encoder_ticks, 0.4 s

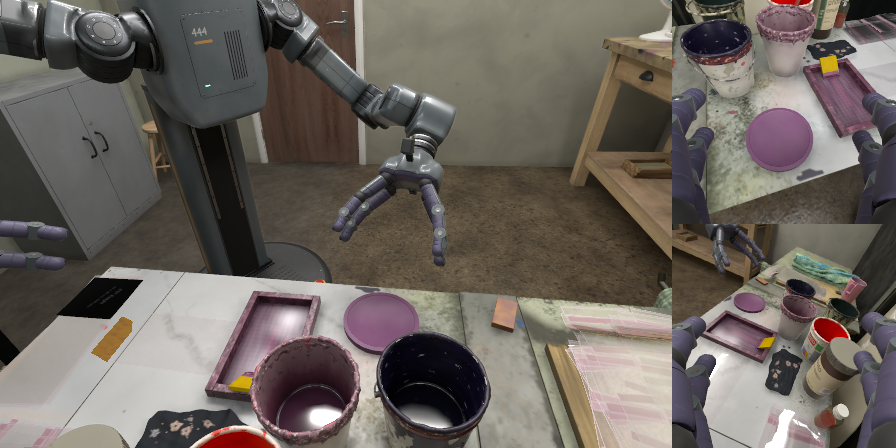R joints 36 119 -76 102 17 61 129, 509 -535 281, 64 69 -34, 77 -57 30, 151, tips 22 -87 176, 22 87 176, -22 87 176, -22 -87 176. L joints 37 28 -42 102 74 -57 59, 700 -75 156, 25 -82 -52, -96 -30 0, 151, tips 22 88 176, 22 -88 176, -22 -88 176, -22 88 176. Torso joints 538. Camera 1001 -472 527, -61 56 -56, 71 70 -7
2460,3401,1180,3207,2238,2741,3510,151,22,-87,176,22,87,176,-22,87,176,-22,-87,176,2469,2371,1566,3204,2894,1403,2719,151,22,88,176,22,-88,176,-22,-88,176,-22,88,176,538

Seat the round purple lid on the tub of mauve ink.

2460,3402,1180,3208,2238,2741,3510,151,22,-87,176,22,87,176,-22,87,176,-22,-87,176,2456,2296,1488,3129,2713,1468,2831,151,22,88,176,22,-88,176,-22,-88,176,-22,88,176,539
